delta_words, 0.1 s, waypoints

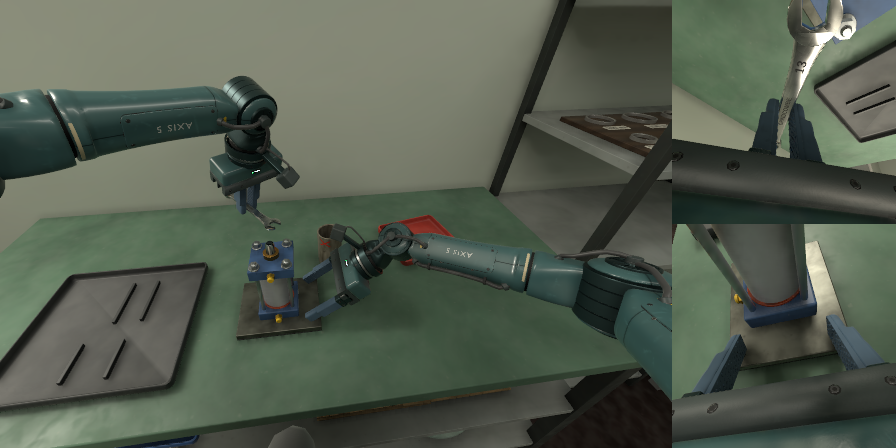R -51 472 381, -80 59 -11, -13 0 99, 85. L -174 309 469, -25 94 23, -71 -1 -71, 12. Base. Camera 501, 0 61 80, 100 0 0

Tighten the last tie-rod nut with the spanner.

R right 4 down 30 near 5 tipright 3 L right 7 down 32 away 9 cw 1 close 12 B500500500
